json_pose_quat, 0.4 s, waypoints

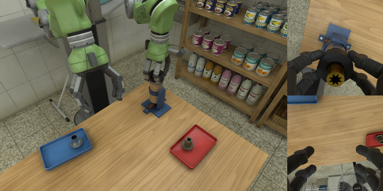R 597 -253 244, 41 -4 -91, 10 99 0, 70, tips 18 -43 147, 18 43 146, -18 43 146, -18 -43 146. L 538 3 164, 0 0 -100, 38 -93 0, 39, tips 19 27 146, 18 -27 146, -18 -28 146, -18 28 146. Base. Camera 953 -398 625, -55 45 -70, 63 78 0
{"right": {"position": [0.597, -0.253, 0.244], "rotation": [0.212, 0.051, 0.976, -0.011], "gripper": 0.070, "thumb": [0.018, -0.043, 0.147], "index": [0.018, 0.043, 0.146], "middle": [-0.018, 0.043, 0.146], "ring": [-0.018, -0.043, 0.146]}, "left": {"position": [0.538, 0.003, 0.164], "rotation": [0.002, 0.981, 0.193, 0.001], "gripper": 0.039, "thumb": [0.019, 0.027, 0.146], "index": [0.018, -0.027, 0.146], "middle": [-0.018, -0.028, 0.146], "ring": [-0.018, 0.028, 0.146]}, "base": [0.000, 0.000, 0.000]}

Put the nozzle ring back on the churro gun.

{"right": {"index": [0.018, 0.044, 0.146], "middle": [-0.018, 0.042, 0.147], "ring": [-0.018, -0.042, 0.147]}, "left": {"position": [0.539, 0.003, 0.163], "rotation": [0.000, 1.000, 0.012, 0.000], "gripper": 0.030, "thumb": [0.019, 0.026, 0.145], "index": [0.018, -0.025, 0.145], "middle": [-0.018, -0.026, 0.145], "ring": [-0.018, 0.026, 0.146]}}
